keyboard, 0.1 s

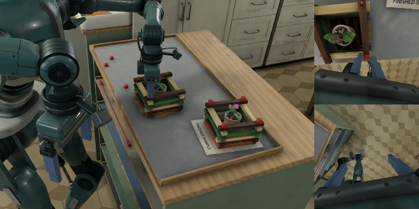R -144 490 467, 0 100 0, -32 0 -95, 110. L 9 660 928, 0 100 0, 7 0 -100, 24. Base. Camera 781, 3 61 79, 100 -5 0

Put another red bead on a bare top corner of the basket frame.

L> d1 r11 w2
